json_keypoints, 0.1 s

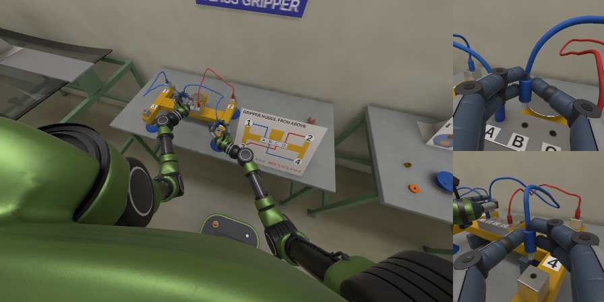R 569 225 1016, 82 57 4, 57 -82 3, 7, tips 0 -12 143, 12 11 146, -12 14 146. L 713 485 1014, 96 29 2, 29 -96 -4, 7, tips 0 10 144, 12 -13 146, -12 -15 147. Base. Camera 97 23 1631, 47 15 -87, 31 -95 0
{"right": {"points": [470.6, 157.3, 1010.3, 561.7, 236.4, 1015.1, 576.9, 214.3, 1015.9], "thumb": [0.0, -11.8, 143.5], "index": [11.5, 10.7, 146.2], "middle": [-11.5, 13.7, 146.1]}, "left": {"points": [597.8, 449.7, 1011.6, 716.6, 471.6, 1013.7, 708.6, 497.7, 1014.9], "thumb": [0.0, 10.1, 143.6], "index": [11.5, -13.1, 146.1], "middle": [-11.5, -15.4, 146.5]}, "base": [0.0, 0.0, 0.000]}

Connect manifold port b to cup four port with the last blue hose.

{"right": {"points": [471.9, 157.9, 995.6, 565.3, 233.8, 999.7, 576.6, 217.3, 1000.3], "thumb": [0.0, 15.9, 126.9], "index": [11.5, -12.3, 133.5], "middle": [-11.5, -10.2, 134.4]}, "left": {"points": [599.2, 449.7, 996.8, 716.8, 475.2, 998.9, 711.0, 494.3, 999.7], "thumb": [0.0, -16.2, 127.7], "index": [11.5, 10.9, 134.1], "middle": [-11.5, 10.6, 134.5]}, "base": [0.1, 0.0, -0.001]}
